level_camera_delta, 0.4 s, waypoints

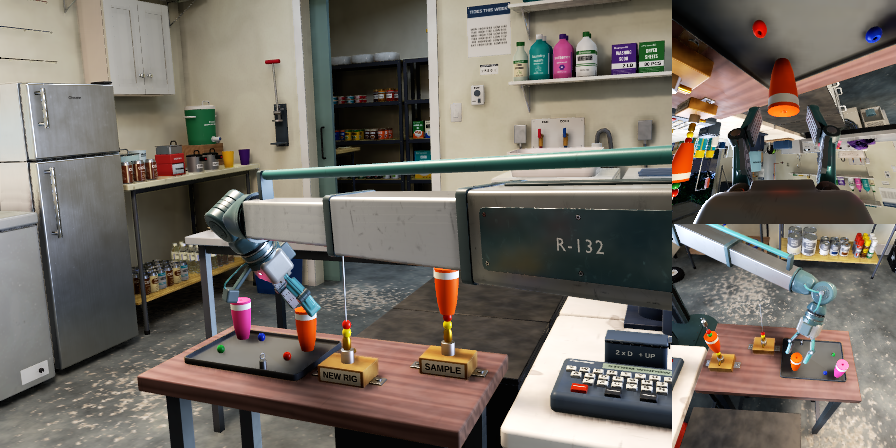R -82 352 1218, 48 82 32, -55 0 84, 59. Camera 1229, -1 16 99, 100 5 0

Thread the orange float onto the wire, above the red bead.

R504519502500499500500
